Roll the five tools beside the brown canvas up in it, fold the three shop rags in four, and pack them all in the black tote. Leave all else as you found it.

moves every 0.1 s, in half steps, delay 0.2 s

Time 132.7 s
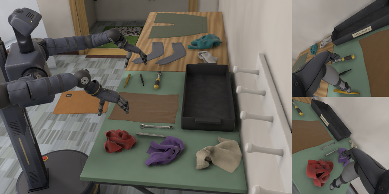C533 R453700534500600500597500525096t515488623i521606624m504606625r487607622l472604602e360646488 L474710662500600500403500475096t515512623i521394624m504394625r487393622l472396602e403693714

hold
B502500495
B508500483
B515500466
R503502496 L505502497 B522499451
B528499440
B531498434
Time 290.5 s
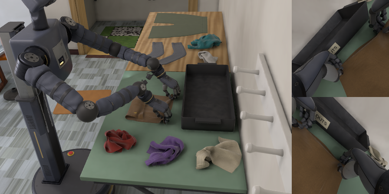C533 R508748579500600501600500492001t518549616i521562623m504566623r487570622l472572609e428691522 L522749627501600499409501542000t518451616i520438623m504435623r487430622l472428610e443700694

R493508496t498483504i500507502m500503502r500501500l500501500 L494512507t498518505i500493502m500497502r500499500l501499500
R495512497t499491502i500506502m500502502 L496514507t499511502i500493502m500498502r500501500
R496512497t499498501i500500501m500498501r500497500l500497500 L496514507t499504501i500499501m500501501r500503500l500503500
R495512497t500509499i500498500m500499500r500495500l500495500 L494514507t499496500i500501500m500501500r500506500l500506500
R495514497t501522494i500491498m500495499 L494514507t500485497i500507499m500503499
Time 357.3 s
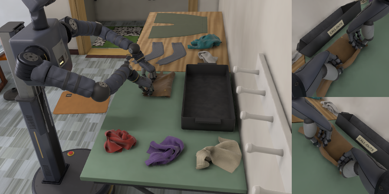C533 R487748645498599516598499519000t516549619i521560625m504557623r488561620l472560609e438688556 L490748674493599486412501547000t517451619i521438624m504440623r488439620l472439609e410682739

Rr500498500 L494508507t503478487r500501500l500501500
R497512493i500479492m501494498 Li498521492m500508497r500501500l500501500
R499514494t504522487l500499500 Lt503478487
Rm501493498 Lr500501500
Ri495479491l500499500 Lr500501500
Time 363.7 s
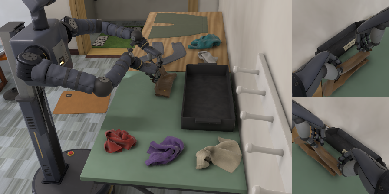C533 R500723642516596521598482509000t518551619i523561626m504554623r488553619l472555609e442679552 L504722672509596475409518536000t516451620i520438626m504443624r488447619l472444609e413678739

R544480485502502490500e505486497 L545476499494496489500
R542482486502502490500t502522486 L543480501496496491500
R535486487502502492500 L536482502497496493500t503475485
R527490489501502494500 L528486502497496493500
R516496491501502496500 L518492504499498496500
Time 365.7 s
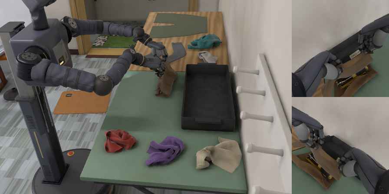C533 R507714642527593525595470507000t516551619i517561626m504554623r488553619l472555609e443677551 L511713671519593469410530533000t517450620i520438626m504443624r488447619l472444609e414678739

R469496504m501493497 L466492505
R472490504t503520489i503476491m501494498 L470488506
R477484503t502513494i503480493m501496499r500501501 L476482505
R481482502t499505498i499484495m500498500r500502501 L481480502
R485484503i494486495l500499500 L485482501t502481490i500521492m500506497r500499501
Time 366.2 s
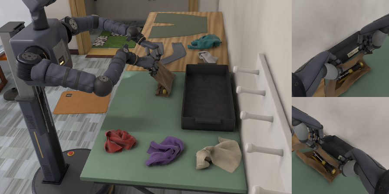C533 R497712643527593524595470507000t519553619i525560626m504553623r488554619l472554609e443677550 L501711672519593469410529533000t517450620i520438626m504443624r488447619l472444609e406669744

L490488500t501488494i500517494m500504498r500498501
Lt501484492i499519493m500505498r500499501
R498500500 Lt501481489i498521492m500506497r500501500l500501500
L500500500t502477487i499523491m500508497
Lt503474485i499524490m501508496r500502499
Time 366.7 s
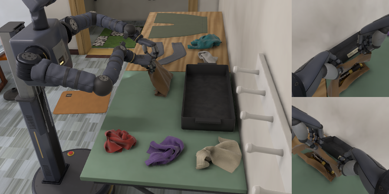C533 R495709643527593524595470507000t517552620i522561627m504552623r488555620l472553609e443676550 L499708673519593469410530533000t517451621i521438626m504443624r488445620l472444609e405666746

Lr500502499
R500500500 Li500525490m501508496
Lt504475484
hold
hold
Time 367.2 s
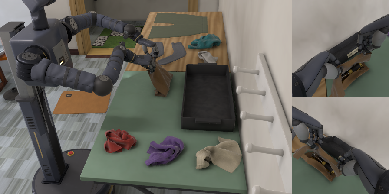C533 R495709643527593524595470507000t517552620i522561627m504552623r488555620l472553609e443676550 L499708672519593469410530533000t517450621i515437626m504444624r488448619l472445609e405666745

hold
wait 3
R492504500500498502500 L492504500502500500500
R483508503499498504500 L484510501504500503500
R476514505499498506500 L475514501505502505500
R472516508498498508500 L471518502505502507500
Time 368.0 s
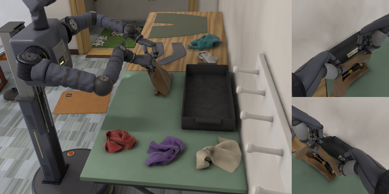C533 R494710643527593524595471507000t517552620i522561627m504552623r488555620l472553609e443677550 L498709673519593469410529533000t517450620i516437626m504445624r488448619l472445609e405666746

R470520508498498508500e501500506 L469522504505502507500
R470520506496498507500e499502504 L469522504505502507500
R471520504498498508500 L469520504503502507500
R471522504498498508500 L469522504503502507500
R473524502499498506500 L469524504503502505500
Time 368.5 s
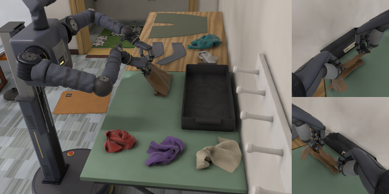C533 R487715645520595523597477509000t517552620i522561627m504552623r488555620l472553609e442678551 L491714674513595473409523536000t517450620i516437626m504445624r488448619l472445609e402662747

R472524504499498506500 L471524504503502507500
R475526503499498506500 L473524502503502507500
R477526503499498506500 L475526503503502505500
R479528502499498506500 L477530503503502505500
R481530504499498506500e497510504 L479530502503500505500
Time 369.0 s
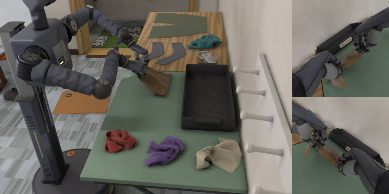C533 R479722646513597522598484512000t517552619i522561627m504552623r488555620l472553609e441683551 L482721675507597475409516538000t517450620i516437626m504445624r488448619l472445609e400657748

R483530503499498506500e497508504 L483528503503500505500
R487526503497500505500 L485528501503502505500
R489520502497500504500 L487524501504502503500
R492516500 L492518500
L496508499
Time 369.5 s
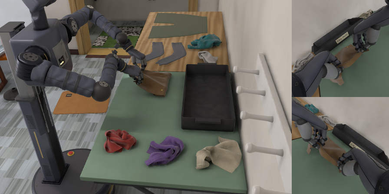C533 R475729647508597521599489513000t517552619i522561627m504552623r488555620l472553609e440685552 L478729675503597478409512539000t517450620i516437626m504445624r488448619l472445609e400658748

R498502500 L498502500
hold
hold
R498506502500500502500 L498506500502500502500
R498516502499500504500 L496514499
R498522502501498504500 L498522500501500504500
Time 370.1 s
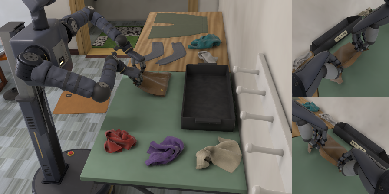C533 R474732647508598520599489513000t517552619i522561627m504552623r488555620l472553609e439687553 L477731675502598478409511540000t517450620i516437626m504445624r488448619l472445609e399659748

R498526502501498504500 L498528500501500504500
R500530500499500504500e489522504 L498530500503500505500
R500532500499500504500e483534505 L500532500503500505500
R502532498499500504500e483530505 L502534498501500504500
R504534499499500504500e489518504 L504534499501500504500t502478487i504524491m501506497
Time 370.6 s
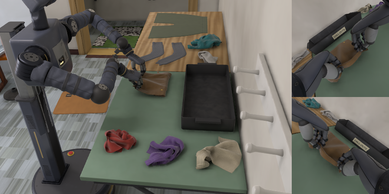C533 R473738647504598520599493514000t517552619i522561627m504553623r488555620l472553609e437690553 L476738676499598480409507540000t517450620i516437626m504445624r488448619l472445609e400664747

R506526499499500504500t499500500i498487496m501500500l500501500e495508503 L504524499t501484492i504520493m501504498r500499501
R504514501t498490503i499493497m501504501r499503501l500505500e498504502 L502516498502500502500t500487494i502519494m500503499
R500506500t498484505i499497499m500506502r499504501l500507500 Lt497493496i500515495m500501499r500497501l500499500
Rt497482505m500507502 Lt496505501i501509497m500499501r500495501l500496500
R498500498t497485504i499498499l500504500 Lt495513503i502505498m500497501r500494501l500494500
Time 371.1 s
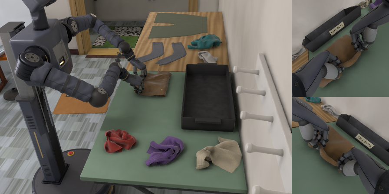C533 R474745647501598519599497514000t518552619i522561627m504553623r488556621l472554609e435695554 L477745675495598481408503540000t520450621i520437627m504445624r488447620l472445609e402671745

Rt499495501 Lt495514503i501503499m500496501
Rt499500500 Lt497511502i500501500m500497501
Rt500500499i500503500m500501500r500502500l501502500 Lt499506501i500498501m500497501r500498500l501498500
Lt500502500i500498500
L500500500
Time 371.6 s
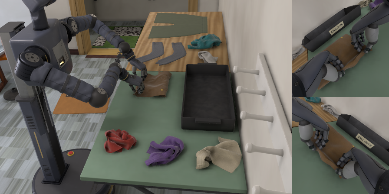C533 R474745647501598519599497514010t515533625i521558625m504559625r487559621l472561609e435695554 L477745675495598481408503540009t515465624i521442625m504441625r488441621l472439609e402671745

Ll500499500
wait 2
R498498502t500498500i500502500m500503500r500502500l500503500 L498498500t500503500i500497500m500497499r500497500l500497500
R496498501502502500500t500496500i500504500m500505500r500505500l500505500 L494498501t500505500i500495500m500495499r500495500l500495500
R494496501t501493500i500507500m500507500r500507500l500507500 L494496501t500507500i500493500m500493500r500493500l500493500
R494494499t501496500i500504500m500504500r500504500l500504500 L494494501t500504500i500496500m500496500r500496500l500496500
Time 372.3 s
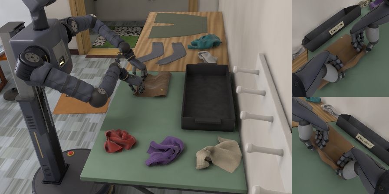C533 R474745647501598519599497514014t514532624i521561625m504561625r487562621l473563609e435695554 L477745675495598481408503540014t515467624i521439625m504439625r488439621l473436609e402671745

R496488499500502500500t500493500i500507500m500506500r500506500l500506500 L496488501500498500500t500507500i500494500m500494500r500493500l500494500
R500482500500504500500t500496500i500504500m500504500r500503500l500504500 L500482502500496500500t501504500i500496500m500496500r500496500l500496500
R500472500500504500500t500492500i500507500m500507500r500507500l500507500 L502474502500496500500t501507500i500493500m500493500r500493500l500493500
R502468500t500496500i500503500m500503500r500504500l500503500 L504468503500496500500t500504500i500496500m500496500r500496500l500496500
R502472498500504500500t500493500i500506500m500506500r500507500l500506500 L505470505500496500500t500507500i500494500m500494500r500494500l500494500
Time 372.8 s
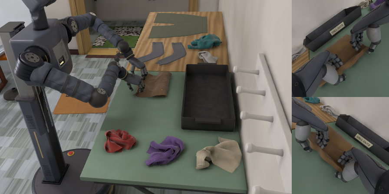C533 R473743647501598520599497511031t515524624i521570625m504570625r487570622l473573610e435695554 L476743676496598481408503539032t515476624i521430625m504430625r488429621l473427609e401668746

R504476499500506500500t500496500i500504500m500504500r500503500l500504500 L505476503500496500500t500504500i500497500
R508480500500506500500t500494500i500506500m500506500r500505500l500506500e509484506 L509480504500494500500t500506500i500495500m500495500r500495500l500495500
R515484499500506500500t500497500i500503500m500503500l500503500 L515484505500494500500
R519486498500506500500t500495500i500505500m500505500r500505500l500505500 L521486506500494500500t500505500i500495500m500495500r500495500l500495500
R521486498500506500500i500503500 L525486507500494500500
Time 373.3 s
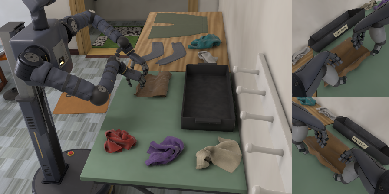C533 R474735647502598520600497506049t515515624i521579625m504579626r487579622l473581610e437691555 L478735677497598481406503534049t515485624i521421625m504421625r488421621l472419609e401664747

R523488499498506500500t500495500i500505500m500505500r501505500l500504500 L529488506500494500500t500504500i500496500m500496500r500495500l500497500
R525490499500506500500i500503500m500503500 L531490507500494500500t500503500i500497500m500497500l500498500
R529492498500506500500t500496500i500504500m500504500r500504500l500502500 L531490507500494500500t500505500i500496500m500496500r500496500l500497500
R529492498500506500500i500503500r500503500l500503499 L531492507500494500500t500503500l500497500
R527494498500506500500t500496500i500504500m500504500r500504500l500504499 L532494505500494500500t500504500i500496500m500496500r500496500l501497499
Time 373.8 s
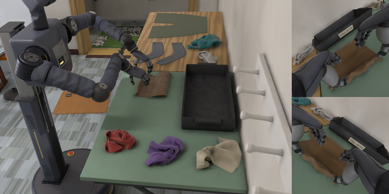C533 R481732647503598520600497501061t515509624i521585625m504585625r488585622l472587610e438689558 L485732679497598481404503529060t515491624i521416625m504415625r488414621l472413609e403668746

R525496499500504500500 L529496506500494500500l500498499
R525498499500504500500t500496500i500503500m500503500r500503500l500504498e507486506 L527498506t500504500i500496500m500497500r500497500l500496499
R525500497500506500500i500503500m500503500r500503500l500503499e509480504 L526500503500496500500m500497500r500497500
R523500497t500497500i500503500m500503500r500503500l500503499e507486506 L528500504502496498500t500503500i500497500m500497500l499495498
R523500497500504500500t500497500i500503500m500503500r500503500l499504498e503492507 L526500503502496498500t500503500i500497500m500497500r500497500l500495498
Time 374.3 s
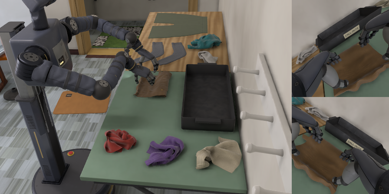C533 R487731647503598519600497497070t515505624i521589625m504589625r488590622l473591609e439687559 L492731680498598480403503525070t515495624i521411625m504411625r488410621l473411609e406672744

R525500497502504500500l500503499 L526500503500496500500
R525500499502504498500t500497500i500503500m500503500r500503500l500503499 L526502503500496500500t500503500i500497500m500497500r500497500l499495498
R525502499500506498500r500502500 L527502506502496500500l499497499
R527502498t500497500i500503500m500503500r500503500l500503499 L528502504502496498500t500503500i500498500m500497500r500497500l499496499
R527502498500504500500 L528502504500496498500l500497499
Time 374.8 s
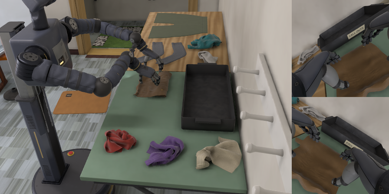C533 R495731646505598520600497492079t514500624i521594625m504594626r488595622l473595607e440685562 L501731682499598481402503521080t515500624i521406625m504406625r488405622l473406607e411678740

R527504498502504500500t501497500i500502500m500503500r500502500l500503499 L528504504500496500500t500503500i500498500m500498500r500498500l500497499
R527506498502504500500e506484509 L528504504500496500500
R527506498500504500500t500498500i500502500m500502500r500502500l500502499e510474510 L528504502500496498500t500502500i500497500m500498500r500498500l500498499
R527504498500506498500e507480514 L526504501502496498500
R523504497t500499500m500501500r500502500l500501499 L524504503m500498500r500498500
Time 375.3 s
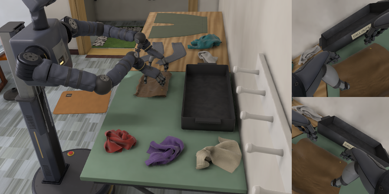C533 R502732645505598520599498488087t515496624i521597625m504598626r488597622l472598606e440683564 L508732683500598482402503518086t515504624i521403625m504403625r488403622l472403606e414682737

R519504498500502500500 L518504502500498500500l500498499
R515504499500502500500 L512504501500498500500
Rl500499501 L506502501
L502500500
Rl500499501
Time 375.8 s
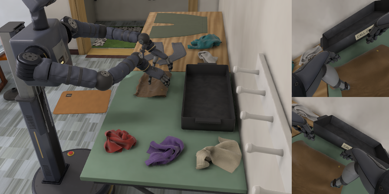C533 R508734645506598520599497485089t515494624i521599625m504599626r487600622l472599605e441680568 L514733683500598482401503515089t515505624i522401625m504401625r488400622l472401605e418685734

R500500498l500501500
R500500498
hold
R502506500 L502506500
R505516503 L504516499498500502500
R507526506500500502500t500501500r500499500l500501500 L506530499495500503500i499501500m500501500r500501500l499500500
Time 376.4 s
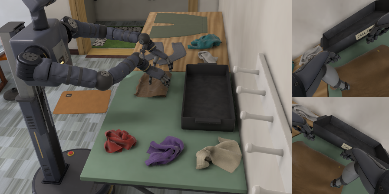C533 R508734645506598520599497485090t515494624i521599625m504599626r487600622l473598606e441680568 L514733683501598483401503515089t515505624i522401625m504401625r488400622l472401605e418685734

R509536506 L508540500495500503500
R507540506502500502500 L506542499
R504540503 L504538499498500500500l500499499
R502532500 L502530498e503506495
R500526500 L500524498
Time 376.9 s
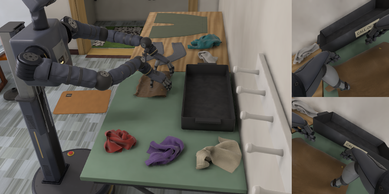C533 R510742646504598521599499485088t515495624i521599625m504599626r487599622l472599605e439684573 L515743683499598480401502515089t514505624i521402625m504402625r488401622l472403606e419689730

R500516500 L500516500
hold
hold
Rm500499500
hold
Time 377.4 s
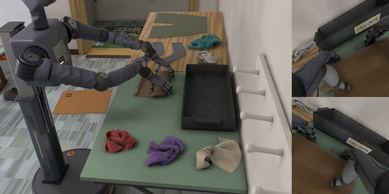C533 R510747646505598521599498485088t515495624i521599625m504599626r487599622l472599605e438686574 L516747683499598479401502515089t515505624i521402625m504402625r488401622l473405607e420690730

R500502500 L500502500
R500504502m501500500 L500504498
R500506502 L498506498
hold
R500508500 L500506500
Rm500499500 L500508498
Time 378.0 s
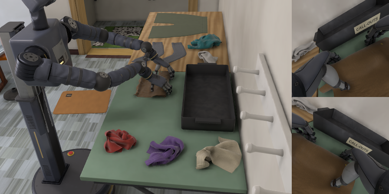C533 R510747646505598521599498485088t515495624i521599625m504599625r487599622l472599605e437686575 L515748683499598479401502515089t514505624i521402625m504401625r488401622l473405607e420690730

L500510498t501499500
R500508500500500502500 Lm500500501
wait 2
Rt500503500i500497500m500496501r500498500 Lt500496501i500502500m500503501r500502500l499499500
Rt500507501i500497501m500497501r500494500l500495502 Lt500490502i500504501r500507500l500501501
R502510500t500516502i500493502m500494501r500494500 Lt500481501i500508501m500505500r500506500
Rt499500500i500499500m499496501r500499500l500499501 Lt501472500i500512501m500508500
Rt499500499i500501499r500499500l500500501 L500512498t501471498i500513501m500509500
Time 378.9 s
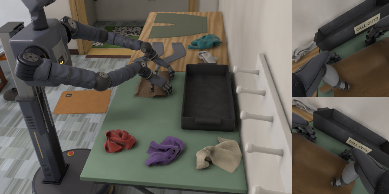C533 R510748646506598520599497485085t515498624i521597626m504599625r488597622l472597606e437686575 L516748683500598479401503515085t515503625i521404626m504402625r488404622l472405607e420691729

Ri500501499m500495500 Lt501471495i500514499m500511499r500505500l500503501
R500510500t500502500i500501500m500498500r500497500l500497501 Lt500484496i500513498m500512499r500512500l499509501
Rt500519501i500491501m500493501r500496500l500497501 Lt499495498i500509498m500512500r500514500l499512501
Rt501528499i500486501m500491501r500496500 Lt500497499i500509499m500509501l499509500
R500512500t501532497i499484500m500489500 Lt500501500i500504500m500504501l500503500
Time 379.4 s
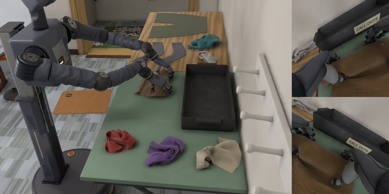C533 R510748647506598520599497485080t515501624i521595626m504596625r488594622l473592608e437686575 L516748682500598479401503515042t516474623i521418626m504415624r488410621l473412610e420691729

R500512500t502533492i499481498m500486499r500494500l499498500 Lt500510501i500496500m500497501r500497501l500495500
R500510500t501523494i499483498r500492500l499496500 Lt499518501i500490500m500492501r500491500l500488499
Rt501514497i500484499m499492500r500490500l499494499 Lt499517500i500489499m500490500r500491500l501491499
R500512500t500503499m499494500r500487500l499493499 Lt499515500i500493500m500490500r500491499
Rt500499500i500491499l500494498 Lt499511499i500497500m500492500r500496500l500498499
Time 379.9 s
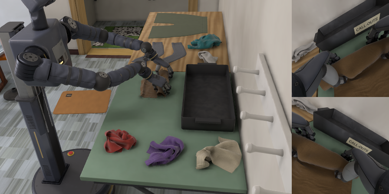C533 R510748647506598520599498485041t516528623i520584626m505582624r488587621l473584611e437686575 L516748682500598479401503515053t516485624i521416626m504418625r488417622l472414610e420691729

Rt500499500l500496499 Lt499508499
Rt500499500i500494499r499495500 Lt499500500i500503500m499499501r500503500l500501500
Rt500497501i500498500m500500501r499498501l500502501 Lt500487501i500506501m500503501r500507500l500505501
Rt500490501i500504500m500505501r499504501l500508501 Lt501469499i500513500m500508500
Rt500485501i500508501m500509501r500509500l501510500 Lt502456493i500519499m500512499
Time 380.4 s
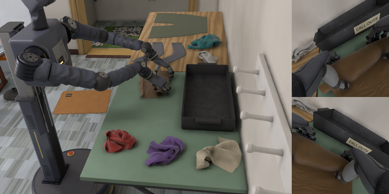C533 R510748646506598520599497485039t515523623i521578625m504578624r488577621l472576609e437686575 L516748682500598479401503515075t515500624i521410625m504410625r488409622l472409608e420691729

R500512502t500486500i500508500m500509500r500509500l500510499 Lt502464492i500518498m500513499r500506500l500505500
R502512500t499488500m500509501r500510500 L500510500t501480494i500516497m500514499r500513500l500512500
Rt499492500m500508501r499508500 L500510500t500491498i500514498r500515500l500512500
Rt499494500r499507500 Lt500498500i500509499m500506500r500514500l500511500
Rt499501500i500497500m500503501r499501500l500498500 L498512500t499499500r499506500l500508500
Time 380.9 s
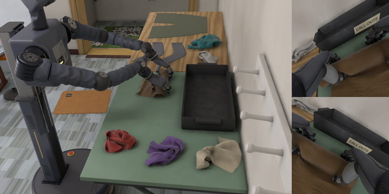C533 R510748647506598520599497485063t516508624i521587625m504584624r488585621l472589609e437686576 L516748682500598479401503515030t516469622i521424625m504424624r488417621l472419609e420691729

Rt500511500i500494500m500498501r500492500l500493500 L498514500t499502500i500502500m500499501l500503500
Rt501527498i500487500m500494500 Lt499510501i500494500m500492501r499494501l501495501
Rt502540492i500481498m500489499r500492500l500496500 Lt499517501i500488500m500487501r500492501l501490500
Rt502531493i500483498m500487499r500492500l500495500 Lt499517501i500488500m500487501r500491501l501487500
R500512500t501513496m500488499r500487501l500490500 Lt499515500m499489500r500489501l500491499
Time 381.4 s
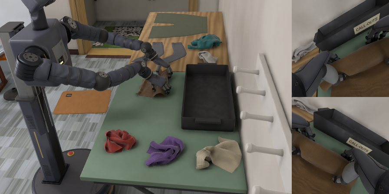C533 R510748647506598520599497485054t516514624i521581625m504584625r487584621l472583609e437686576 L516748682500598479401504515032t516475623i521427625m504428624r488428621l472426610e420691729

Rt500499501i500493499m500492500r500485501l500488500 Lt499511500i500498500m499492500r500488500
Rt499494503i500495500m500496501r500487500l500491500 L500512500t499509500r500488500
Rt499492503i500497500r499494500l500494500 Lt499501500i500503500m500500501r500495500l500502500
Rt499492502i499500500m500502501l500500501 L500514500t499489500i500504500r500505500l500505500
Rt499488501i500506500m500508501r499505500l500508500 Lt500473497i500511499m500506500r500508500
